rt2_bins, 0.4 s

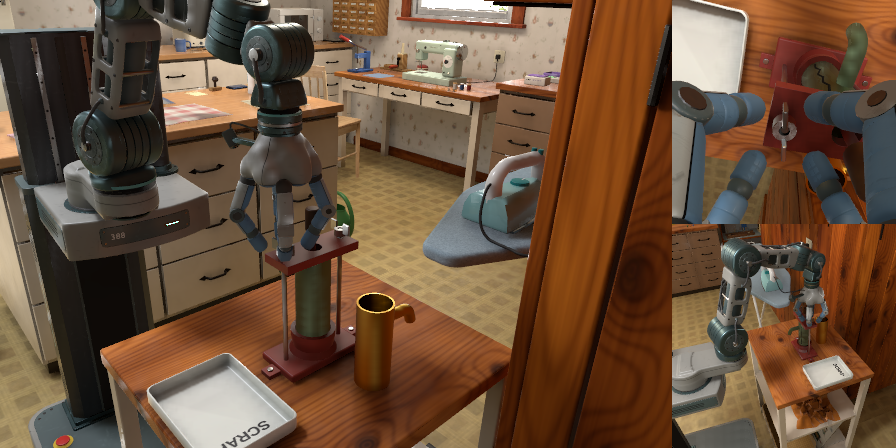R 582 106 228, 0 0 -100, 48 87 0, 47, tips 0 -32 158, 33 0 158, 0 35 157, -33 0 158. Camera 1190 -279 564, -72 57 -40, 62 79 2

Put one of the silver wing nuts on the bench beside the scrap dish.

0 128 128 124 128 128 128 202 128 130 126 123 128 126 128 124 126 133 128 126
